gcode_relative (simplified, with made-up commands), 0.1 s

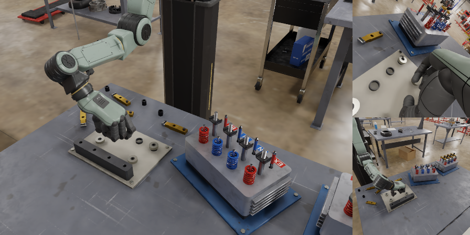R 602 127 63, 0 1 -100, -13 99 1, 20, tips 22 29 129, 23 83 130, 8 52 90, -13 48 79. Base. Camera 1146 661 703, -69 -40 -61, -50 87 -1

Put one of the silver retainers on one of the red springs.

G91 G1 X-0.2 Y-18.2 Z-7.9 A0.0 B-0.2 C2.0 S19.6
